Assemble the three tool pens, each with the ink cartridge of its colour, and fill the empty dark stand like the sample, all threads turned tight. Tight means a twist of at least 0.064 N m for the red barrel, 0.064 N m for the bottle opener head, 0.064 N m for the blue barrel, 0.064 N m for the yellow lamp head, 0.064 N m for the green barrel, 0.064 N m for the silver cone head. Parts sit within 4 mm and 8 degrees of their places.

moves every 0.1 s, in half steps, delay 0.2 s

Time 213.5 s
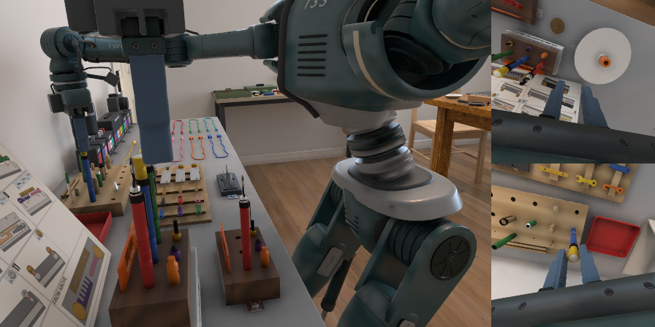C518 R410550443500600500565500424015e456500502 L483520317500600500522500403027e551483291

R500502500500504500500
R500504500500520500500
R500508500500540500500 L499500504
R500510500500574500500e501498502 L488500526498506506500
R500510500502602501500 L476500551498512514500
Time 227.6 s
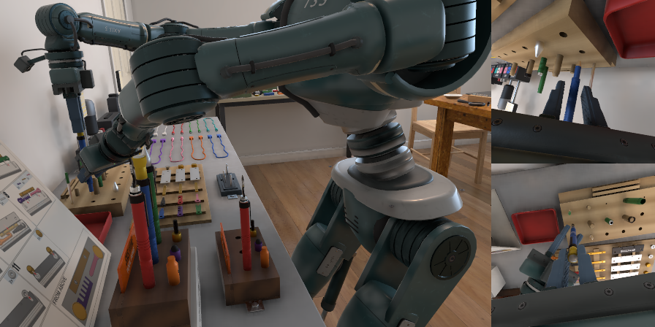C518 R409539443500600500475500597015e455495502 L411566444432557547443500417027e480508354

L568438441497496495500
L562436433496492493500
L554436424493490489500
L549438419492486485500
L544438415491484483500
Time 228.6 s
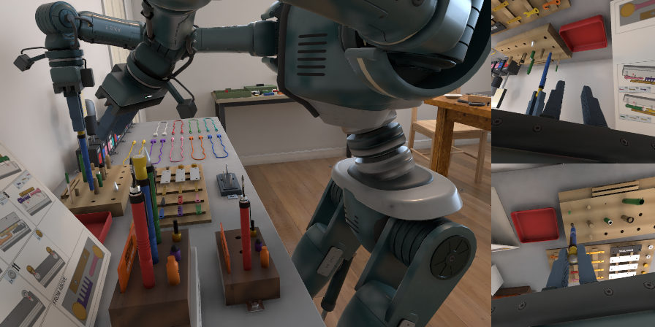C518 R410536443500600501467499595015e455493501 L440532404438574527460500408027e500475318

R577450444501430498500e501452484 L543454404494480477500
R585466438501430498500e501456482 L547466399494480477500e572482455
R589482435501428498500e499472475 L549480394493478475500e571492457
R590490435501430498500e495484467 L551490394495478474500e569504458
R591496433499430498500 L551498394496478472500e567514459
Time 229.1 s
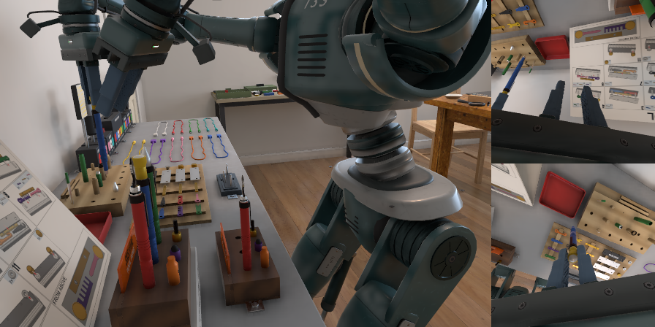C518 R426523431499600501423499564015e455484498 L451521381449585513476500403027e515469307

R592498431499430498500 L551502392498478472500e567518464
R589500433501430498500 L551504392497476474500
R589500433501430498500 L551504392498476472500
R589502433501428498500 L551502392500478473500
R590504435501428498500 L553502393502478473500
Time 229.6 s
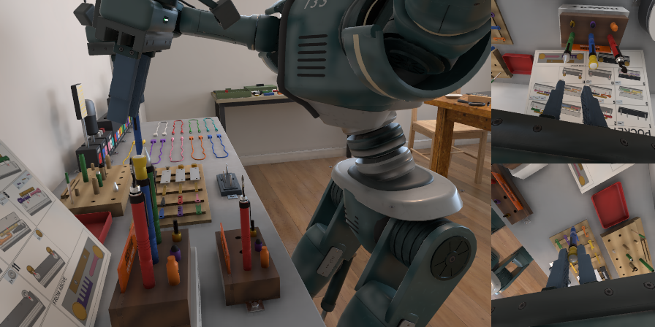C518 R453522411499600501400499496015e453481482 L467520350471596501498500400027e537475295

R590506435501430498500 L553502395502476473500
R589508433499430498500 L549500400504478474500e550522488
R587518434499430498500 L541500418504482478500
R584528436500430500500 L531502438503486484500
R578546442500430500500 L516502467
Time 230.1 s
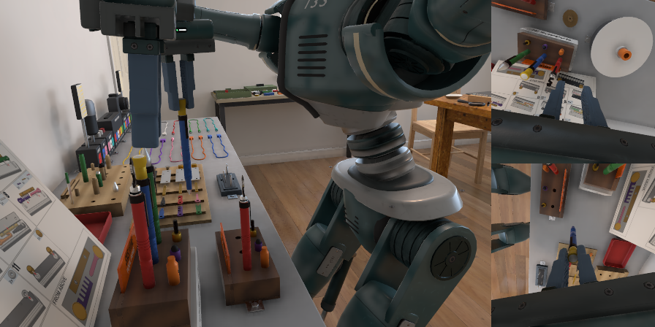C518 R476523395500600501420500440015e455482465 L479520325493600499517501401027e549481292

R567562451501432498500
R543564469501444498500
R519554485499460498500
R506532495498478499500
L500500500
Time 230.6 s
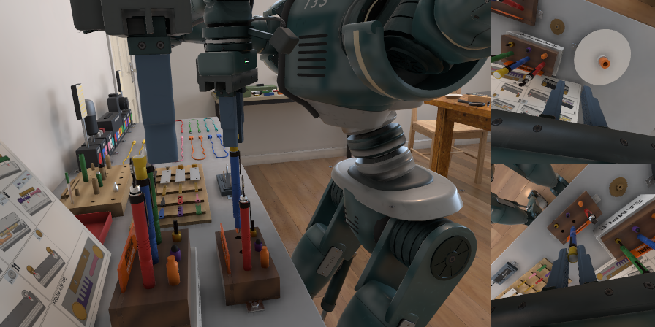C518 R495537380500600501474501404015e460490446 L484520317500600500523501403027e552483291

hold
R499500502
hold
R500504500
R500508500
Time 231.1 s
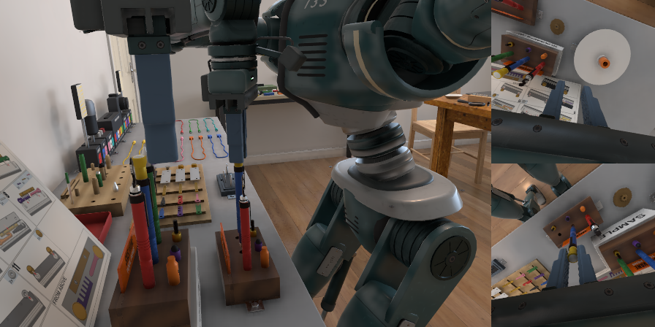C518 R495540380500600500480500402015e459491446 L484520317500600500523500403027e552483291

R500508500
R500508500
R500508500
R500508500
R500510500
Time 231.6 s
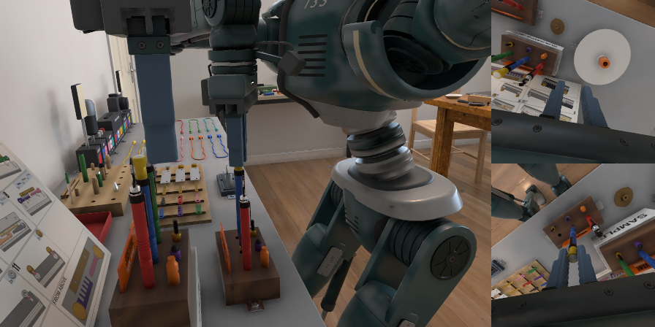C518 R495542380500600500480500402015e459492446 L483520317500600500523500403027e552483291

R500508500
R500504500
hold
hold
R500510500
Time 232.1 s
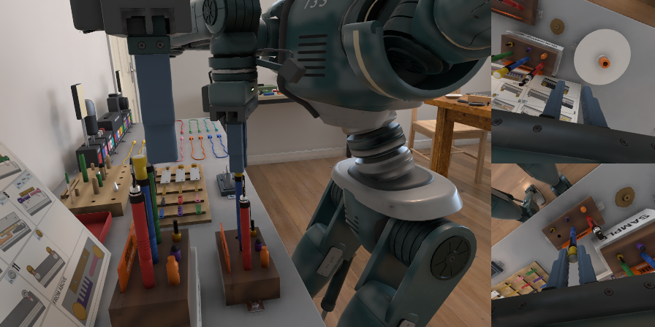C518 R495544380500600500480500402015e459493446 L483520317500600500523500403027e552483291

R500520500501500498500
R501524498
R501522498500500500510
R502514499
hold
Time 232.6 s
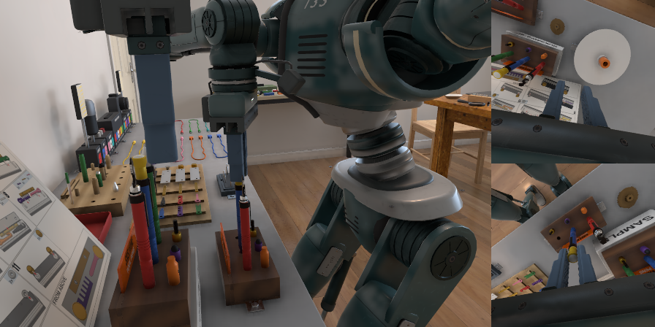C518 R495548380500600500479500402015e459495445 L483520317500600500523500403027e552483291

R500500500
R499496502
R498478499
R498460499500500500496
R500452500
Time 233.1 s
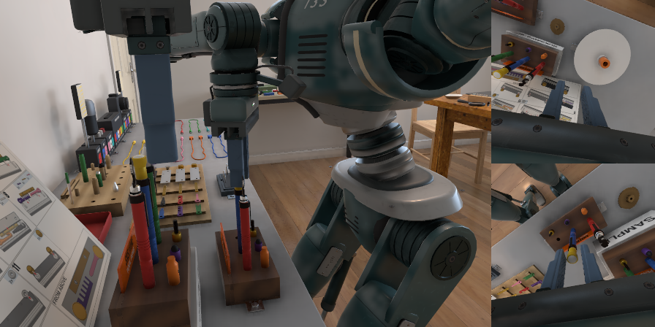C518 R496548380500600500480500402025e459495445 L483520317500600500523500403027e552483291

R497458503500498500500
R479476508
R459496517
R438512527
R423522533500498500500
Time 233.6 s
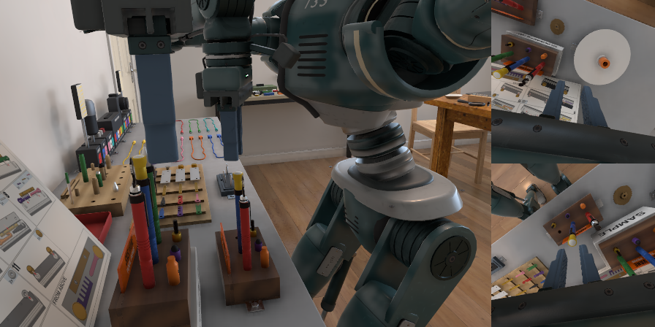C518 R492539381500600500480500402021e459491447 L484520317500600500523500403027e552483291

R416528535
R416534535500496500500
R423544533
R431556529500498500500
R452558519
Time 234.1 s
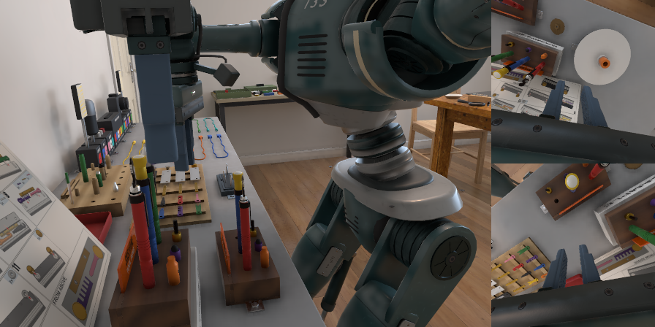C518 R471546390500600500483500402021e454494461 L483520317500600500523500403027e552483291

R476554510500498500500
R491532503
hold
hold
hold
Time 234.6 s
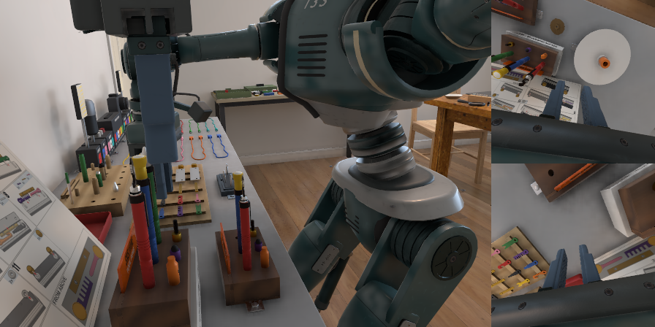C518 R462558394500600500484500401021e453501468 L483520317500600500523500403027e552483291

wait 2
B501495494
B501487484
B501480476
B501478474
B502481478
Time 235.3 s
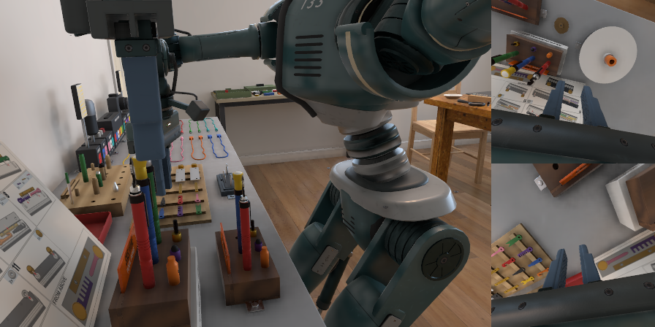C518 R460558402500600500480500402021e453501477 L478520324500600501519501402027e545484296

B501490488
hold
hold
hold
hold
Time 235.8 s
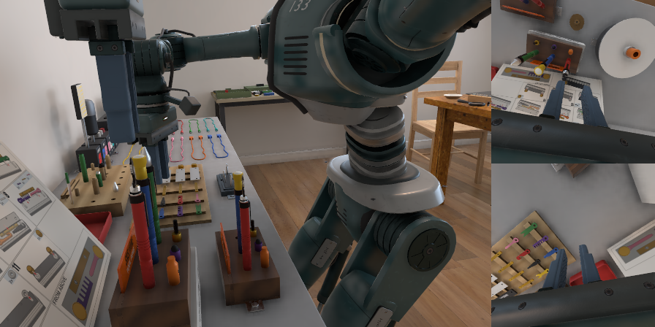C518 R458558411500600500476500403021e454501486 L472520332500600500515500401027e538483301

hold
hold
R480500511
R456500522500498500500
R433500534
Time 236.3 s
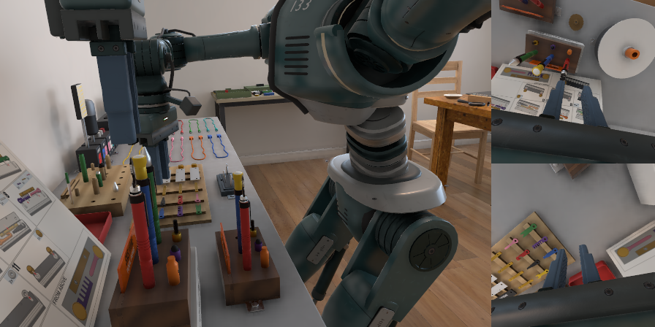C518 R457558411500600500476500403021e454501486 L472520332500600500515500401027e538483301

R418500542500496500500
R409500546500496500500
R409498546500496500500
R409498546500496500500
R408500548
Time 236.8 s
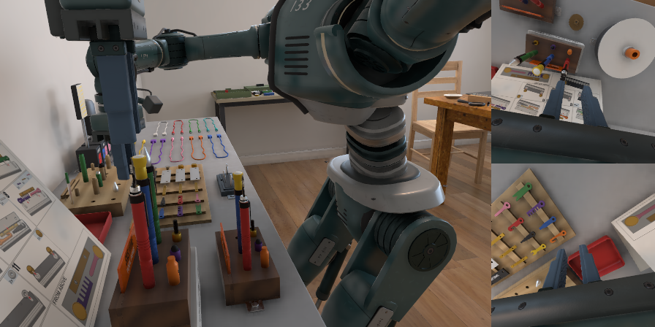C518 R437558421500600500479500402021e454501494 L472520332500600500515500401027e538483301

R409500546500496500500
R409500546
R411500544500496500500
R414500543
R431498536499498502500
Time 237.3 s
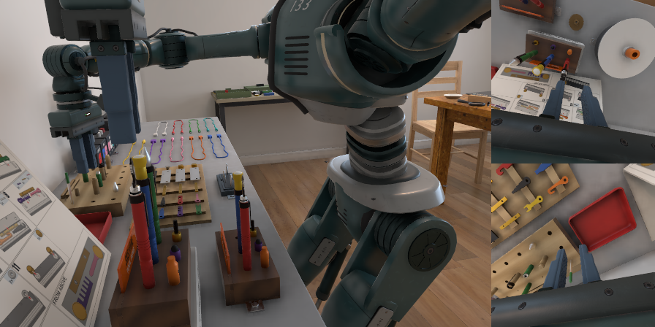C518 R412558434501600500482500402021e454501497 L472520332500600500515500401027e538483301

R451498525499498502500
R473500513
hold
R501500498
hold
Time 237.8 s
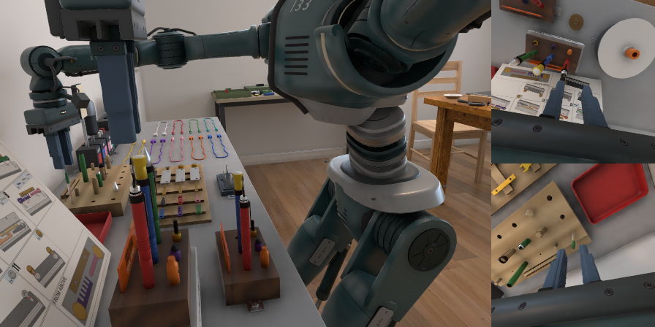C518 R399558441501600500483500401021e454500492 L472520332500600500515500401027e538483301

hold
hold
R500514500
R500528500
R500534500
R500532500
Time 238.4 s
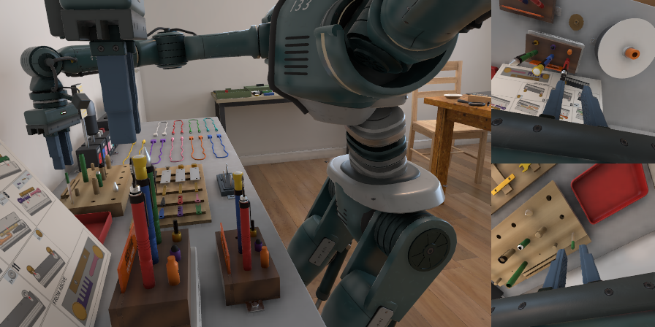C518 R399559441500600500483500401021e454501492 L472520332500600500515500401027e538483301

R500526500
R500518500
R500510500
R500506500
hold
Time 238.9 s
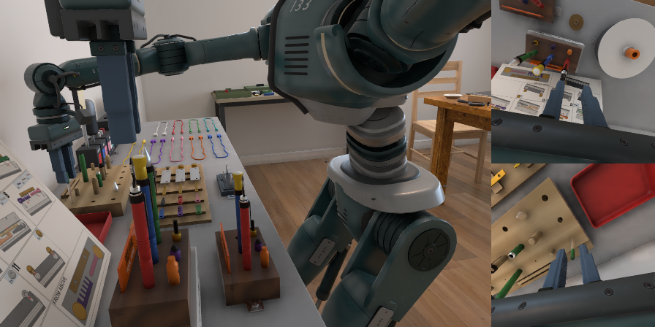C518 R399567441500600500483500401021e454505492 L472520332500600500515500401027e538483301

R500500500500500500480
hold
hold
hold
hold
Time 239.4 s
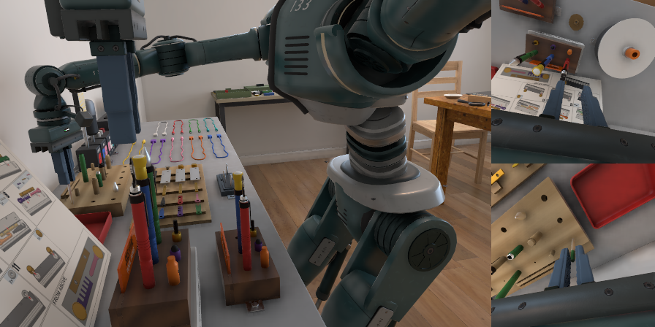C518 R399567441500600500483500401006e454505492 L472520332500600500515500401027e538483301

hold
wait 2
R500474500
R499446502
R500424506
R504422514
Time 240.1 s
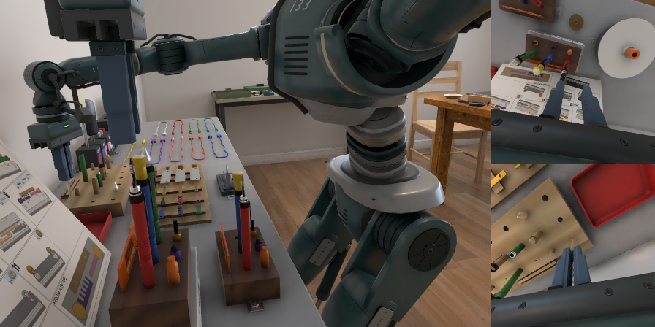C518 R399564441500600500483500401005e454504492 L472520332500600500515500401027e538483301

R510448536
R515478561
R520496585
R523498597
R520500585
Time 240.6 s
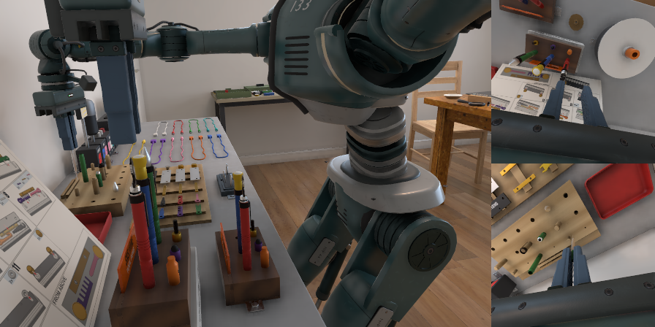C518 R401550451500600500484500401005e454497501 L472520332500600500515500401027e538483301

R517500562
R509500532
hold
R500500500
hold
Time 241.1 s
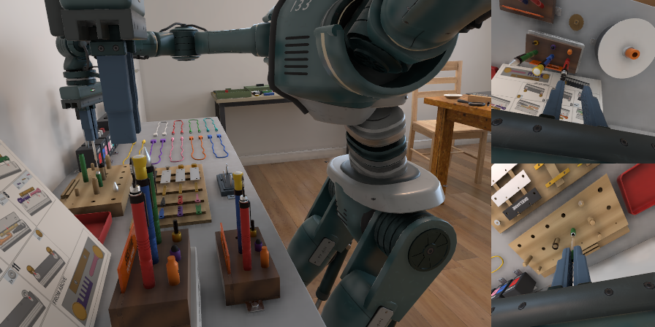C518 R405550468500600500484500401005e459497520 L472520332500600500515500401027e538483301

hold
R498506499
R496512499
R498520499
R498522499
R500524500
R500522500
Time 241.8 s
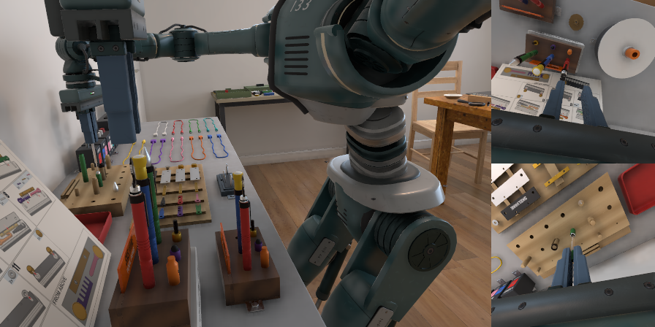C518 R404552468500600500483500401005e459498519 L472520332500600500515500401027e538483301

R500520500
R500516500
R500514500
R500516500
R500520500
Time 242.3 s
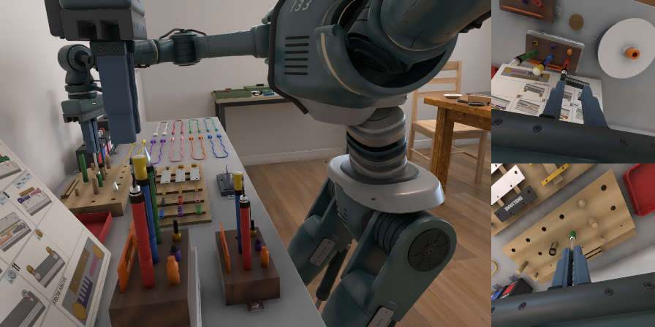C518 R404558468500600500483500401005e459500519 L472520332500600500515500401027e538483301

R500524500
R500524500
hold
hold
R498502499500500500500
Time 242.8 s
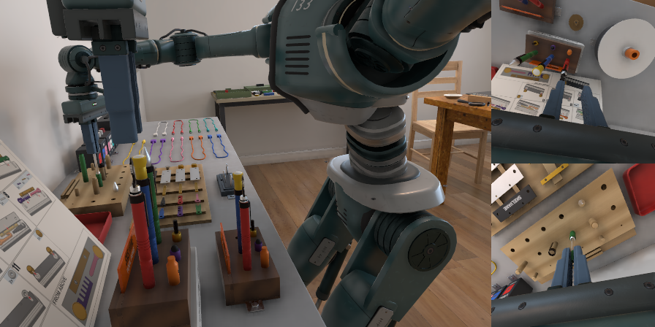C518 R404558468499600500483500401005e459501519 L473520332500600500515500401027e538483301

hold
hold
hold
R500500500500500500500
hold
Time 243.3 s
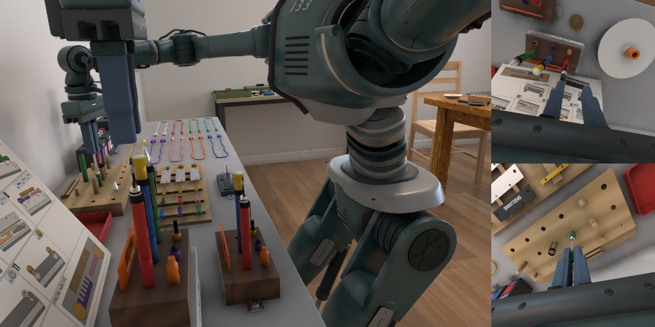C518 R404558468500600500483500401005e459501519 L472520332500600500515500401027e538484301

hold
hold
R500500500500500500510
hold
hold
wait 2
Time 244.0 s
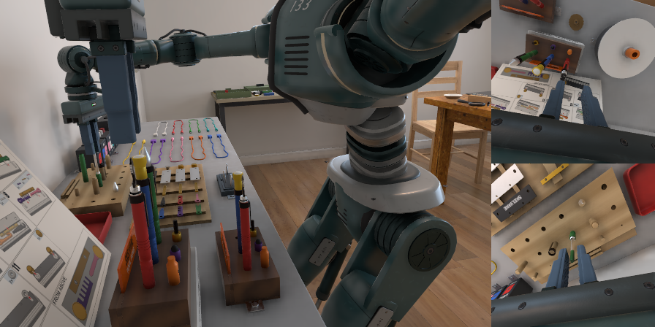C518 R404558468500600500483500401015e459501519 L472520332500600500515500401027e538483301

R500490500
R502476501
R502468501
R499470502
R499480502
R500492500
hold
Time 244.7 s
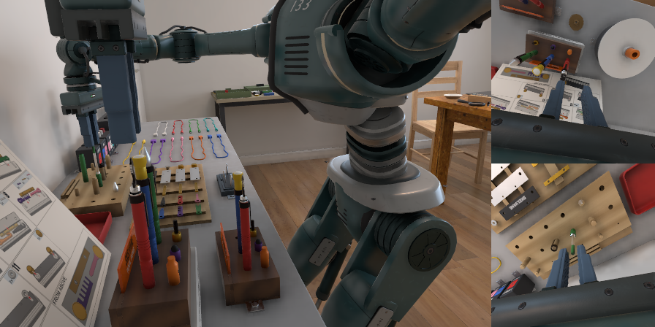C518 R404552468500600500483500401015e459498519 L472520332500600500515500401027e538483301

R500500500500498500486
hold
R500498500500500500500
hold
R500500500
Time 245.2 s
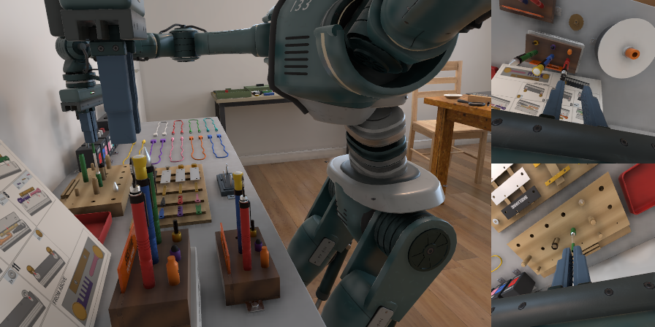C518 R404551468500600500484500401000e459498519 L472520332500600500515500401027e538483301

R500506500
R500510500
R500516500
R500522500
R500532500
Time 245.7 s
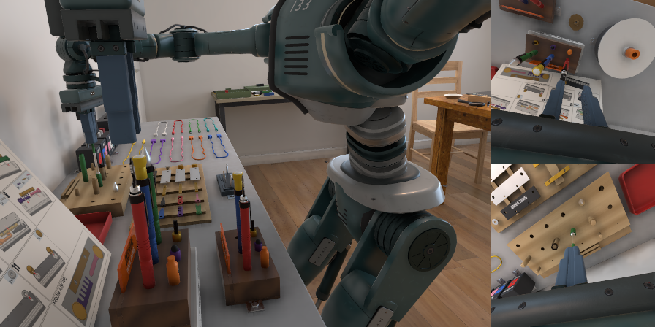C518 R404552468500600500484500401000e459498519 L472520332500600500515500401027e538483301

R501542502
R501548502
R503548503
R503548503
R501548504
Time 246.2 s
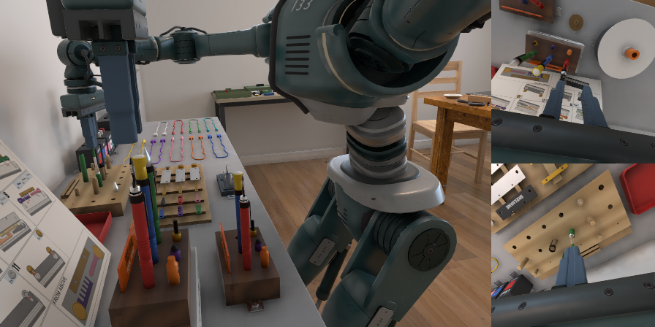C518 R404555467499600500484499401000e459500519 L473520332500600500515500401027e538483301

R501548504
R503550503
R504550501
R502546501
R501538502
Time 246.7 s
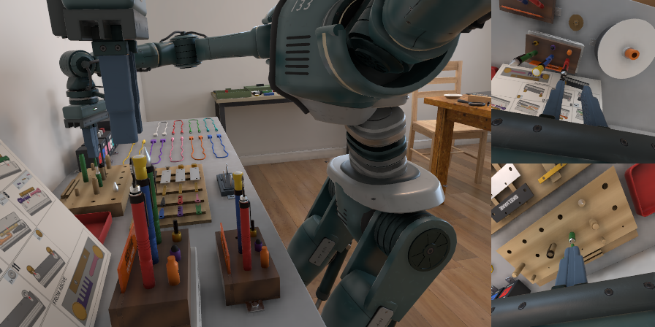C518 R404561467499600500484500401000e459502519 L473520332500600500515500401027e538483301

hold
hold
R503506503501498496523
R503482505501496496500
R496462505501490498500
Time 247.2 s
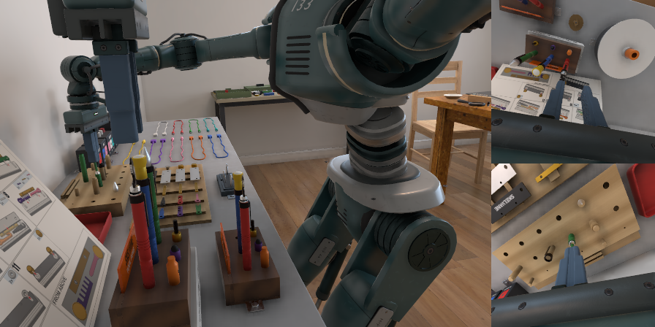C518 R404563467499600500484500401002e459503519 L472520332500600500515500401027e538484301

R489452507500484500500
R467474526500478500500
R443498543500474500500
R442508545500476500500
R456508535500480500500
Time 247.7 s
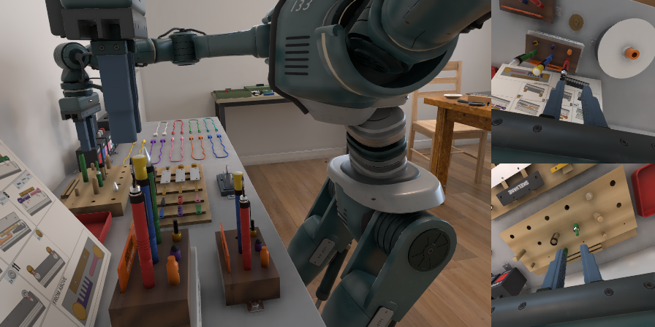C518 R399556472500600500498500400023e459500518 L472520332500600500515500401027e538483301

R475504520
R489502507499496502500
hold
hold
R500518500
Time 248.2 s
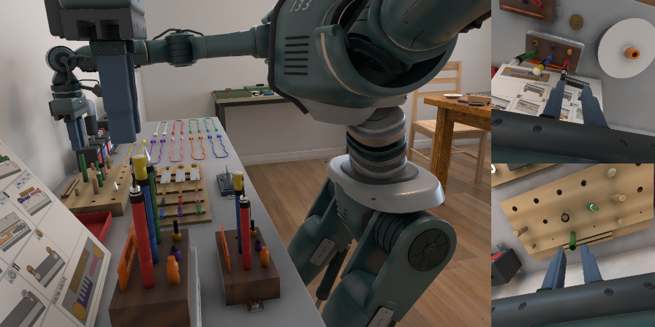C518 R391558478500600500510500401023e457500514 L472520332500600500515500401027e538483301

R502536501
R502544501
R500540500
R500530500
R500520500
